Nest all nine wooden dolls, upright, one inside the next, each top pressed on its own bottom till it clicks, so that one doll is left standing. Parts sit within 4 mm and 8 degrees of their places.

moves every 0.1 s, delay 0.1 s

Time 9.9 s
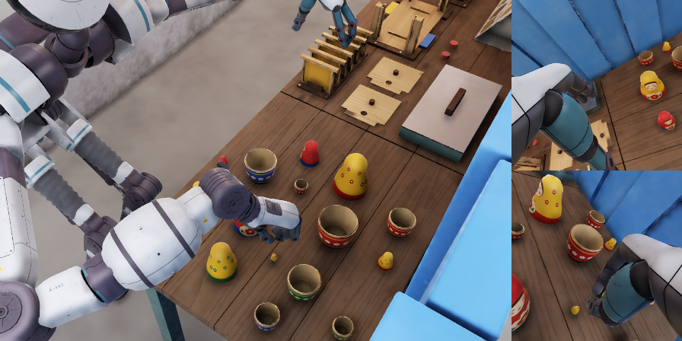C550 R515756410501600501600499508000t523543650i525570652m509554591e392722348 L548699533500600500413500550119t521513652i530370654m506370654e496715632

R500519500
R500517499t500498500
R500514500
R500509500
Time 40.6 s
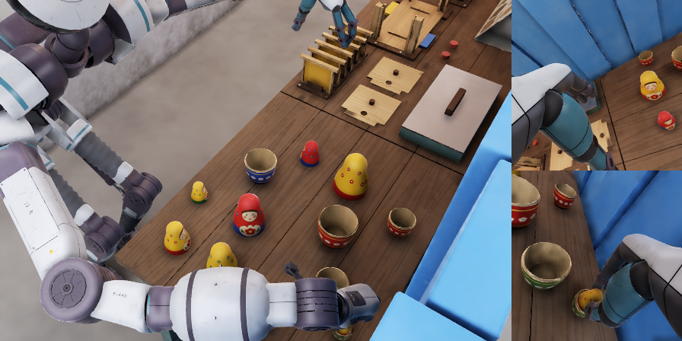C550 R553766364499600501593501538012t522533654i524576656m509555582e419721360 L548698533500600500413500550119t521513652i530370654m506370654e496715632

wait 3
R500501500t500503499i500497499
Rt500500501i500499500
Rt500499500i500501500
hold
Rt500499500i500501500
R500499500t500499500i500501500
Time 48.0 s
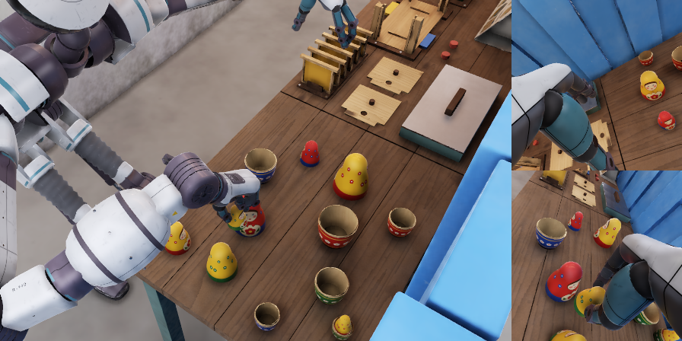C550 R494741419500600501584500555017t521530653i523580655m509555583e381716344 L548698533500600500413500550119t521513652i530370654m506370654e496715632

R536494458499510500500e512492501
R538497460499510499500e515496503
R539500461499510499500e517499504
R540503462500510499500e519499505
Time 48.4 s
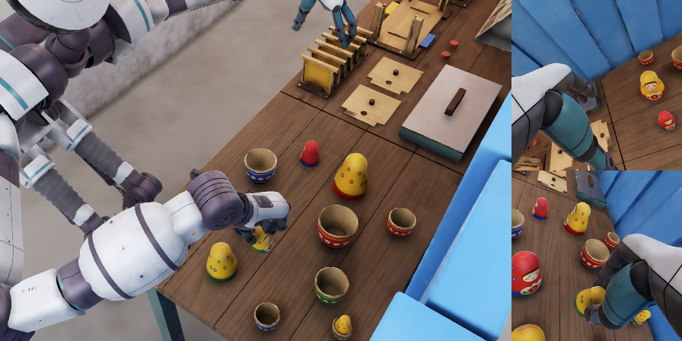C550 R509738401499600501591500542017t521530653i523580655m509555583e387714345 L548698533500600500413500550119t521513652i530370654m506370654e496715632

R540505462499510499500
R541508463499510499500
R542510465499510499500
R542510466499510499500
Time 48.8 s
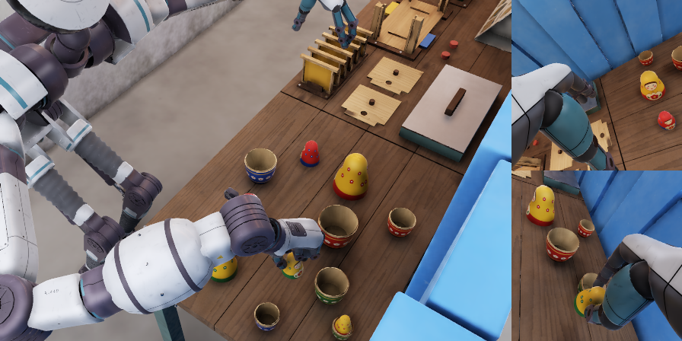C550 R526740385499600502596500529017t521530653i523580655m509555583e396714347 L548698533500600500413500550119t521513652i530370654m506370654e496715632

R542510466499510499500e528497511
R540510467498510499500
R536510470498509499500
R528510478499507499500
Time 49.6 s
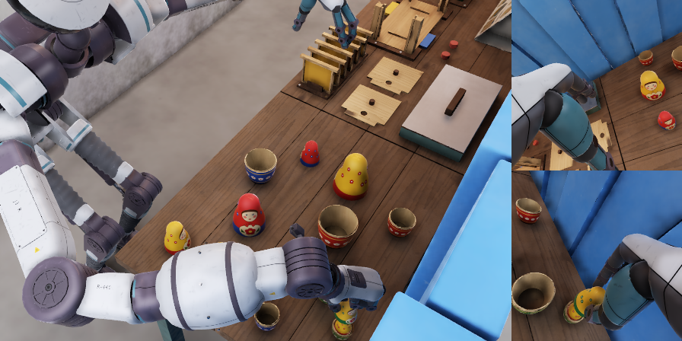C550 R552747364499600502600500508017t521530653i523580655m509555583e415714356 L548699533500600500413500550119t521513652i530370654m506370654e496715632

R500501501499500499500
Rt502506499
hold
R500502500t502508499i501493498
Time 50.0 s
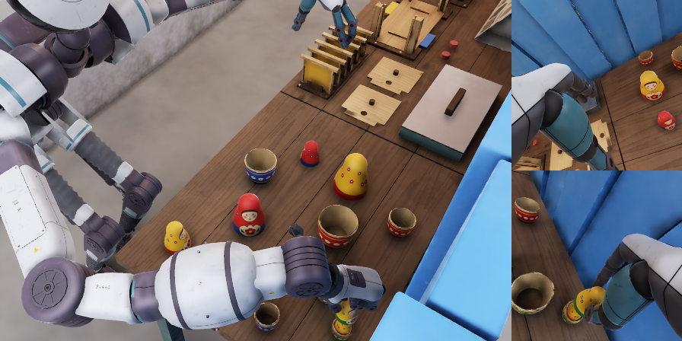C550 R552747364501600501600499508017t522530653i523580655m509555583e414714356 L548699533500600500413500550119t521513652i530370654m506370654e496715632

R501512500t500512498i501489497m500500499
R502524499501500501500t500513498i502487497m500500498
R502532499t500513497m500500497e502512503
R501531500m500501497e498510501
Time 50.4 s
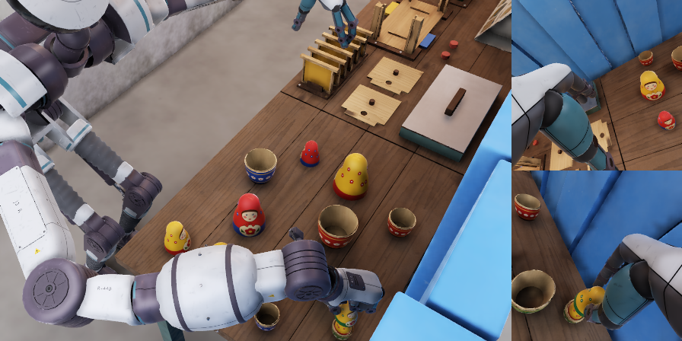C550 R552752364500600501600500508016t522531653i523580655m509555582e415716356 L548698534500600500413500550119t521513652i530370654m506370654e496715632

R500525500i502487496
R500518500
R500511500
R500507500
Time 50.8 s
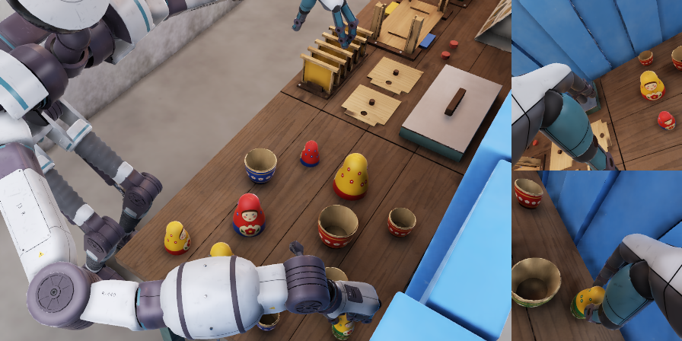C550 R552763364499600502600500508016t522531653i524579655m509556579e414720357 L548698533500600500413500550119t521513652i530370654m506370654e496715632

R500506500
hold
hold
hold
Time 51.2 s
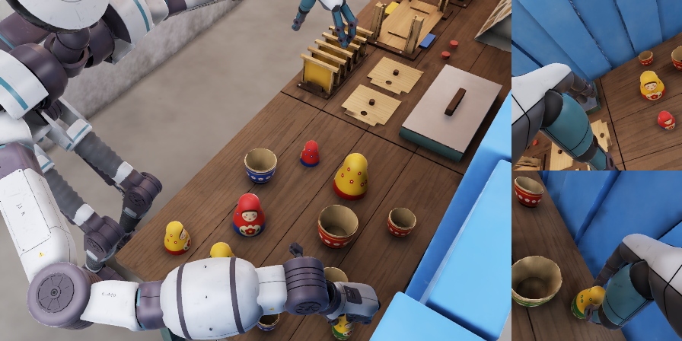C550 R553763364500600502600500508017t522531653i524579655m509556579e414721357 L548698534500600500413500550119t521513652i530370654m506370654e496715632

R499495500t501511498i501489498
R496485501t501510498i501491498
R483473503t500509499
R467467506t500508499i501491498
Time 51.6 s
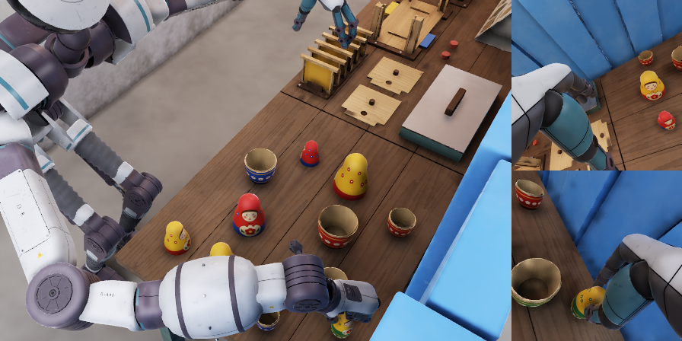C550 R551760364500600502600500508017t522531653i523580655m509556579e414720357 L548699533500600500413500550119t521513652i530370654m506370654e496715632

R456467507i501492498e463488480
R453472508e460488481
R451480508t500508498e457490482
R450488508i501493498
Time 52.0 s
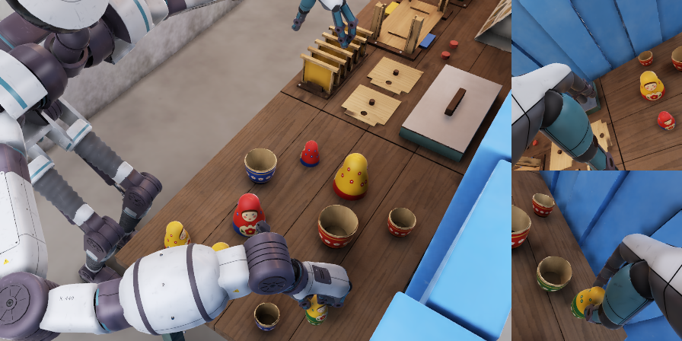C550 R534747367501600501600499508017t522530654i523580655m509556579e399716349 L548698533500600500413500550119t521513652i530370654m506370654e496714632

R451495508t500507498
R454499507m500499501
R464503506
R475506504
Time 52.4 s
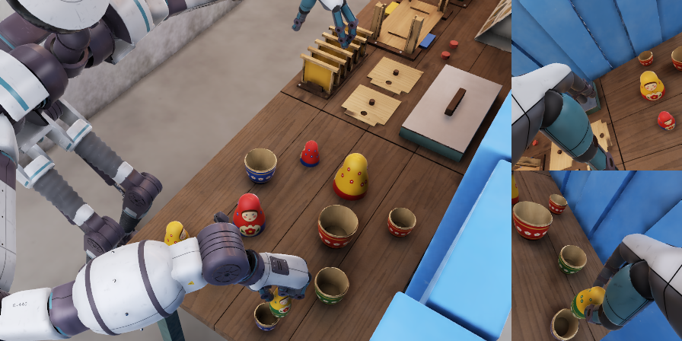C550 R514745370501600501600499508017t522530653i523580655m509555580e381715343 L548698533500600500413500550119t521513652i530370654m506370654e496715632

R488505502t501507499
hold
hold
hold
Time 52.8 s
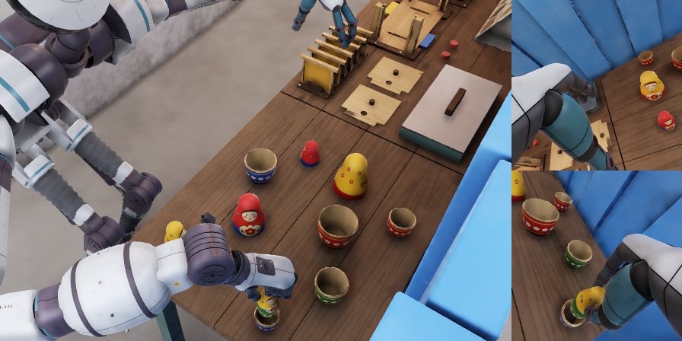C550 R510747371500600501600500508017t522530653i523579655m509555580e375715342 L548699533500600500413500550119t521513652i530370654m506370654e496715632

R500512500
R500525500499500500500e497507501
R500531500e495508501
R500527500
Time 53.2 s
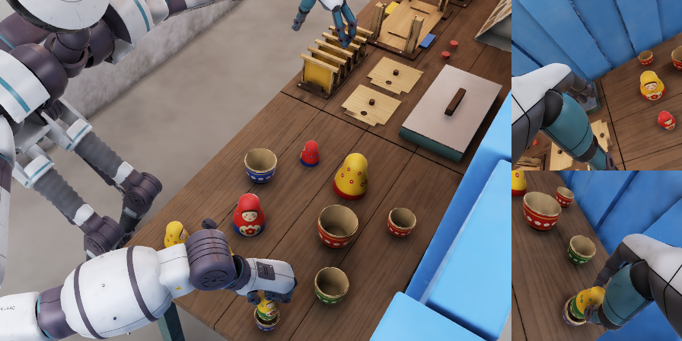C550 R510753371500600501600500508017t522530653i523579655m509555580e374717343 L548698533500600500413500550119t521513652i530370654m506370654e496715632

R499521500
R499515500
R500509499
R500506500
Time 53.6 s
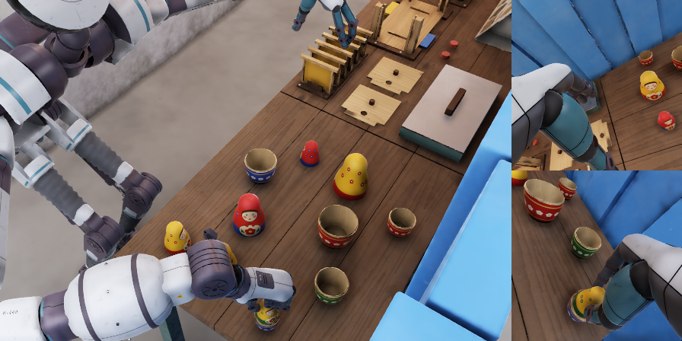C550 R510761371500600501600500508017t522530653i523579655m509555580e373720343 L548698533500600500413500550119t521513652i530370654m506370654e496714632

R500503500
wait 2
R500501500t500504499i501497499
Rt500501500i500499500
Rt500499500i500501500
Rt500499500
Rt500499500i500501500
R500499500t500499500
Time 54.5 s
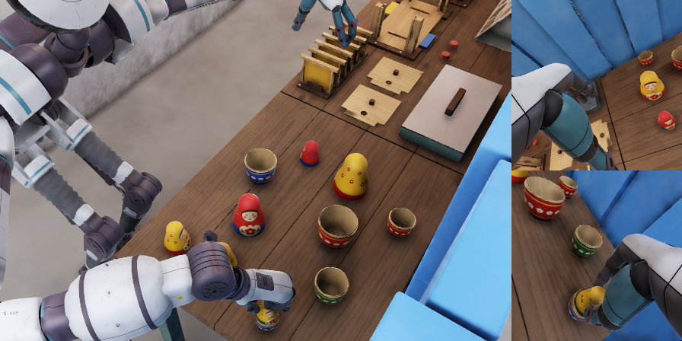C550 R510762371500600501600500508019t522529653i523581655m509555580e373720343 L548699533500600500413500550119t521513652i530370654m506370654e496714632

R500497500t500495500i499505500m500500501
R500494501t500492500i498511499m500499506
R501489502t500490500i499513499m500499509
R502483507t500491500i499511500m500499509
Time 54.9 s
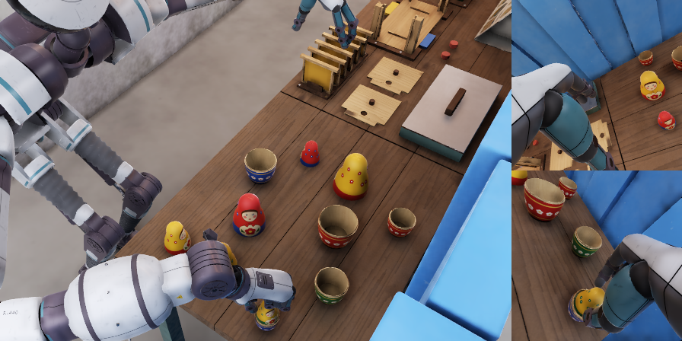C550 R510761371500600501600500508029t522523653i522589655m509554584e373720343 L548699533500600500413500550119t521513652i530370654m506370654e496714632

R506476520t500495500m500500506
R510472535t500499500m500501504e521491501
R514476547t500502500e528491503
R515486552
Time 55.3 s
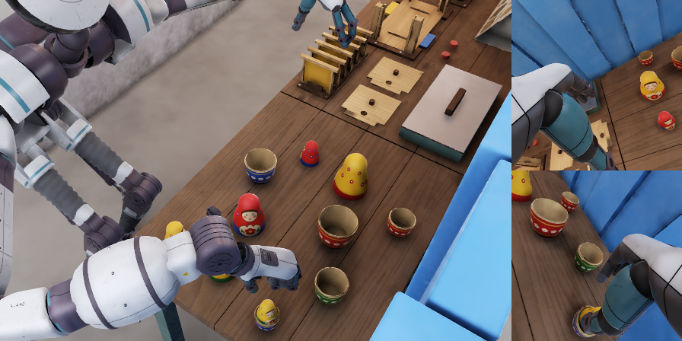C550 R513751381500600501600500508039t522517653i521597655m509554592e378718343 L548698533500600500413500550119t521513652i530370654m506370654e496715632

R516495555
R516500555
R516502555
R516504555e537504514
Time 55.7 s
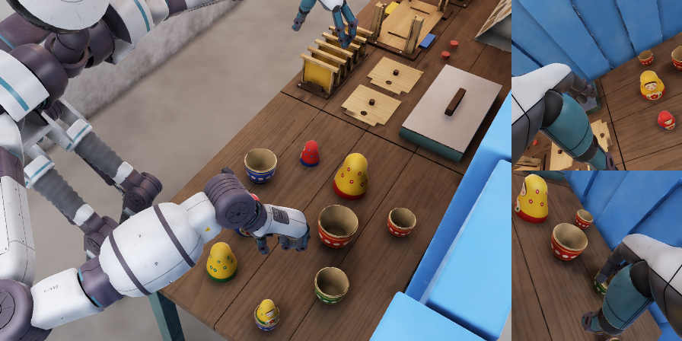C550 R519749403500600501600500508037t522518653i521597655m509555593e392718347 L548699533500600500413500550119t521513652i530370654m506370654e496715632

R516504555e539502516
R515504555e539503518
R515504555500499500500
R515504554
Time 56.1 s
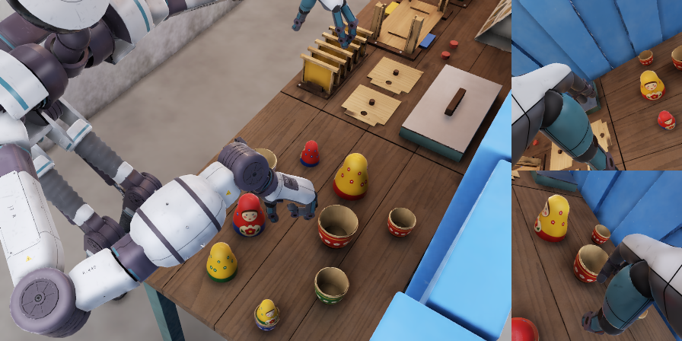C550 R525750426500600501600500508037t522518653i521597655m509555593e408720353 L548699533500600500413500550119t521513652i530370654m506370654e496715631

R516504554500500500500
R516504554e540503527
R516504555500500500500e539502528
R515504555e539502531
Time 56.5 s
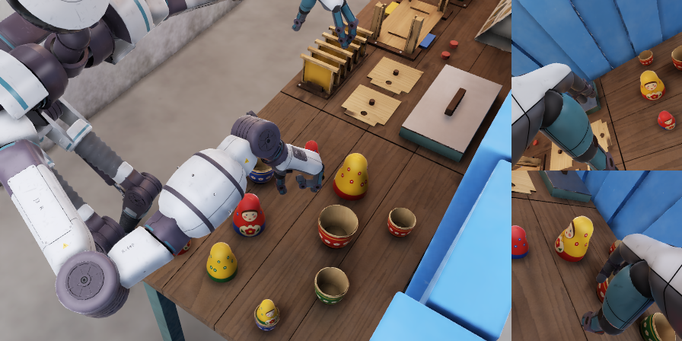C550 R532752449499600501600501508037t522518653i521597655m509555593e424722364 L548699533500600500413500550119t521513652i530370654m506370654e496714632

R515504555e538502533
R515504554e537501535
R516504554e535502537
R515505554e534502539
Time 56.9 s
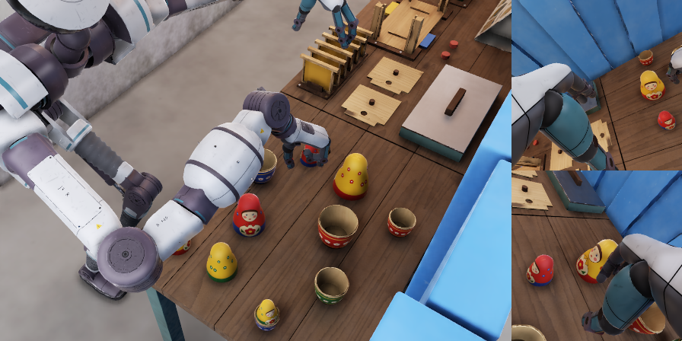C550 R538753471499600501600501508037t522518653i521597655m509555593e440723377 L548699533500600500413500550119t521513652i530370654m506370654e496715631

R515504551e530501538
R513505546e526501535
R510505536
R507505525500500500500
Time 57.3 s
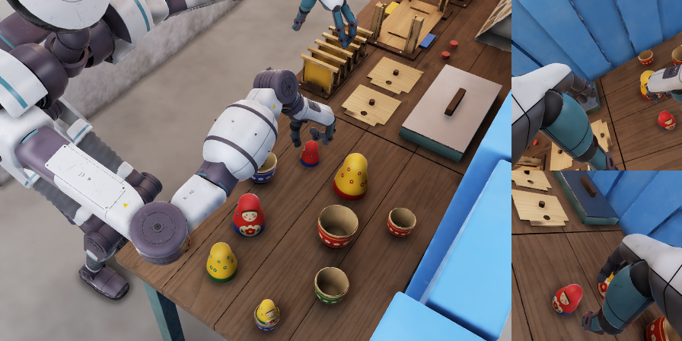C550 R544755492499600501600501508037t522518653i521597655m509555593e453723393 L548699534500600500413500550119t521513652i530370654m506370654e496714632

R504502512
hold
hold
R500500500
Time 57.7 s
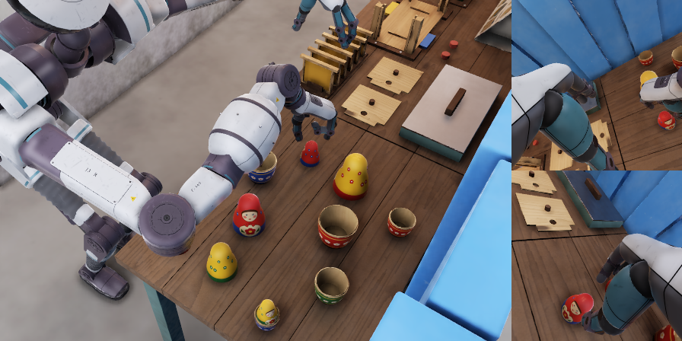C550 R545756497499600501600501508037t522518653i521597655m509555593e456724399 L548699533500600500413500550119t521513652i530370654m506370654e496715632

R500502501t500502500i500498500
R500513501t500505500i501495500
R500525501500500499500i501495500
R500533500t500504500i501494500
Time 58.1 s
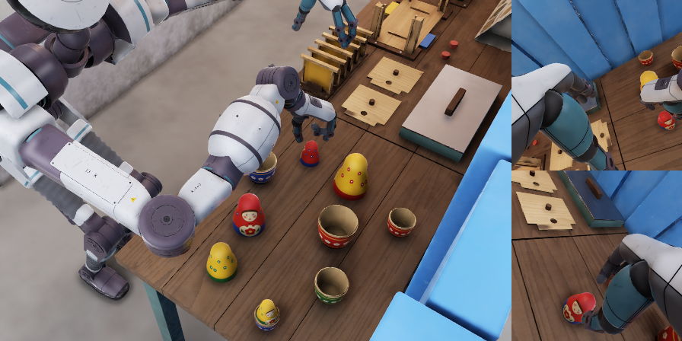C550 R545760497499600501600501508033t522521653i522594655m509555593e456725399 L548698534500600500413500550119t521513652i530370654m506370654e496715632

R500531500t500504500i500494500e495514500
R500520500i500494500
Rt500504500i500494500
Rt500504500i501494500
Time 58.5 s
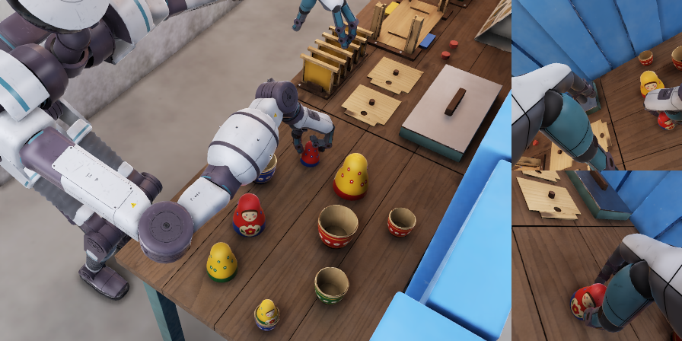C550 R545770497500600501600500508025t522526653i522587655m509555593e454731399 L548699533500600500413500550119t521513652i530370654m506370654e496715632

Rt500504500i501497500
Rt500503499i501496499
Rt500504499i500494498m500500496
hold
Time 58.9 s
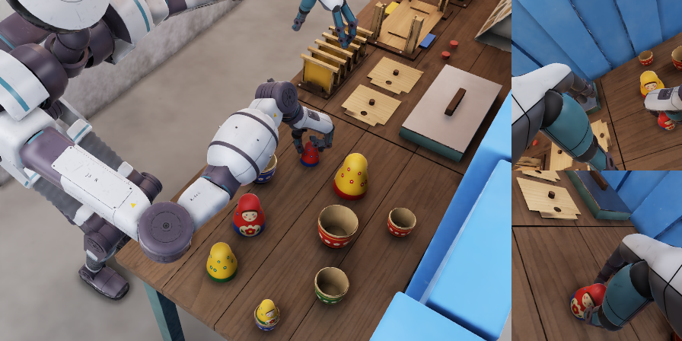C550 R545770497500600501600500508023t522527653i523585655m509555592e454731399 L548699533500600500413500550119t521513652i530370654m506370654e496715632

Rt500507499i500494499m500500496
Rm500500496
Rm500500496
hold
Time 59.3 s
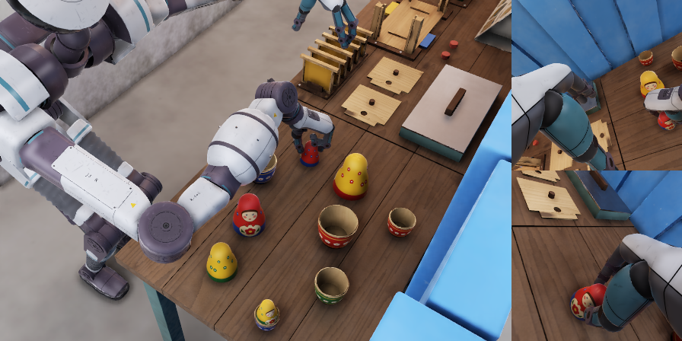C550 R545770497500600501600500508022t521527653i523584655m509555587e454731399 L548699533500600500413500550119t521513652i530370654m506370654e496715632

Rt501506499i501494499m500500497
R500499499
R499491498
R498482493
R493479476
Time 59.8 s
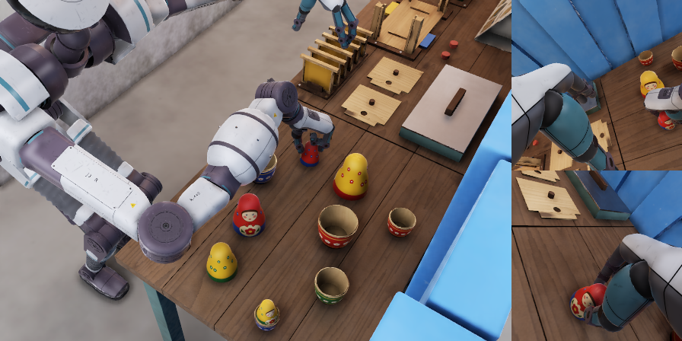C550 R545769497500600501600500508022t522527653i523584655m509555583e454730398 L548699533500600500413500550119t521513652i530370654m506370654e496715632

R488481458e481489467
R485483447e473490459
R484485446e470491460
R484487447e468492462
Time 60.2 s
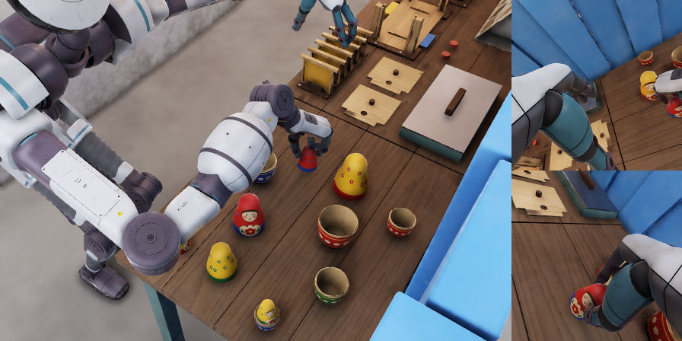C550 R541760482501600501600499508022t522527653i523584655m509555583e447726387 L548699533500600500413500550119t521513652i530370654m506370654e496715632

R485487447e467492464
R485487446e466492466
R485487446e465491467
R485487446
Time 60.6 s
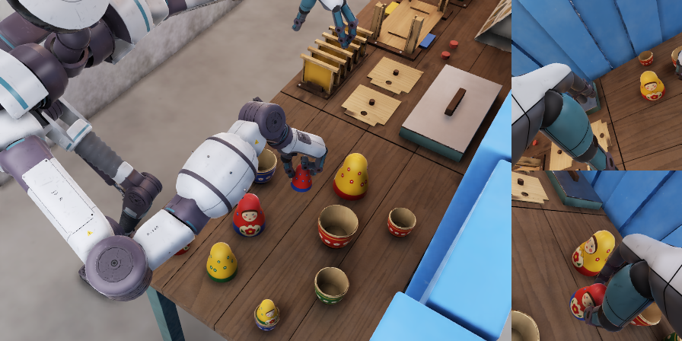C550 R535755460500600501600499508022t522527653i523584655m509555583e433724371 L548699534500600500413500550119t521513652i530370654m506370654e496714632

R484488446
R484488446
R484488447e462490475
R485487446e463488477
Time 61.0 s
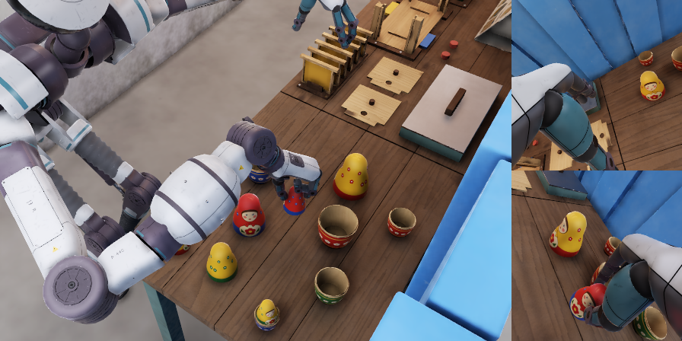C550 R528750437500600500600500508022t522527653i523584655m509555583e418721359 L548699533500600500413500550119t521513652i530370654m506370654e496715632

R485487446e463489479
R485488446e462491481
R485488446e464491484
R485488446e465491486
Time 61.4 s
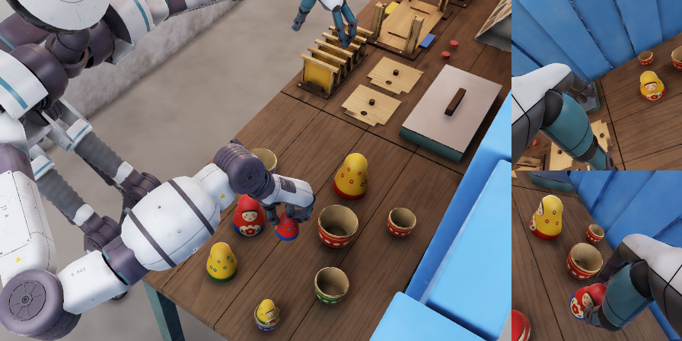C550 R522745415500600500600500508022t522527653i523584655m509555583e402716350 L548699533500600500413500550119t521513652i530370654m506370654e496715632

R484489447e465492487
R484489446e467492489
R485490446e470494491
R486492449e471493492
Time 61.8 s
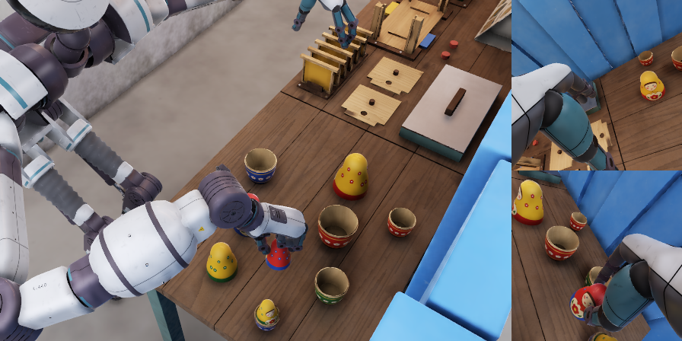C550 R516740393500600500600500508022t522527653i523584655m509555583e388713345 L548699533500600500413500550119t521513652i530370654m506370654e496715632

R487497454
R490501465
R493506477
R497506488499500500500
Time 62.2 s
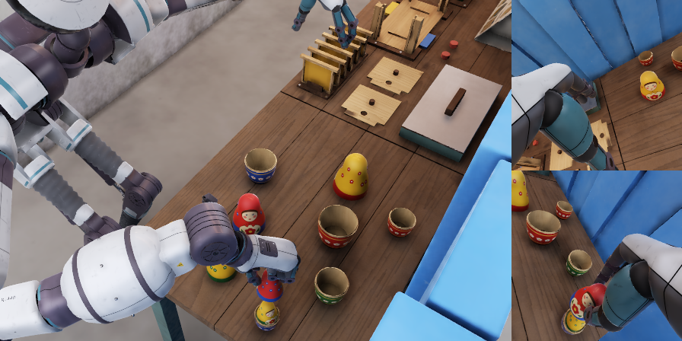C550 R510738374500600501600500508022t522527653i523584655m509555583e378711342 L548698533500600500413500550119t521513652i530370654m506370654e496715632

hold
hold
hold
hold
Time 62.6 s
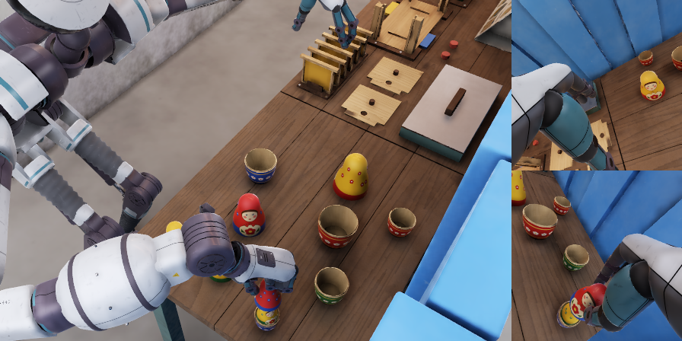C550 R510740371500600500600500508022t522527653i523584655m509555583e376712342 L548699533500600500413500550119t521513652i530370654m506370654e496715632

R500513500t500507499i501492498
R499526499500500499500t500511498i501488497m500500499
R499537499t501514498i502486497m500500498
R499538499m500501497e493512501
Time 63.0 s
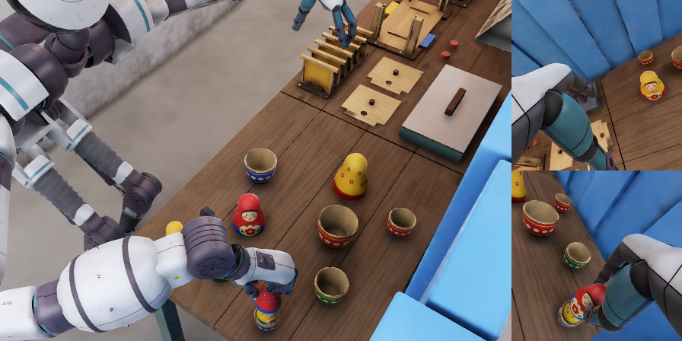C550 R510745371500600500600500508022t522527653i523584655m509555583e375714342 L548699534500600500413500550119t521513652i530370654m506370654e496715632

R500532499e495509501
R500522500m500501498e497506501
R500514500
R499511500
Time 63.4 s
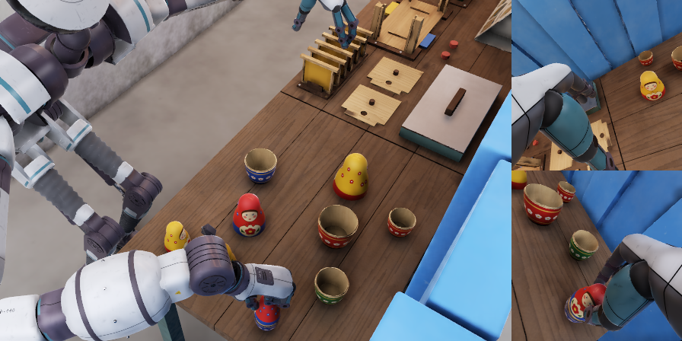C550 R510758371500600500600500508022t522528653i523584655m509556580e373718343 L548698533500600500413500550119t521513652i530370654m506370654e496715632

R500506500
R500506500
hold
hold
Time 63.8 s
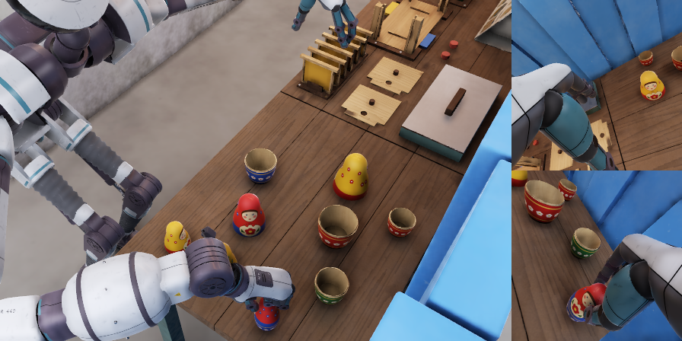C550 R510759371501600500600499508022t522528653i523584655m509556579e373719343 L548698534500600500413500550119t521513652i530370654m506370654e496715632

hold
R500495500t501511498i502488497
R502484501t500510498i501489498
R509468506t500509498i501490498
R518457513
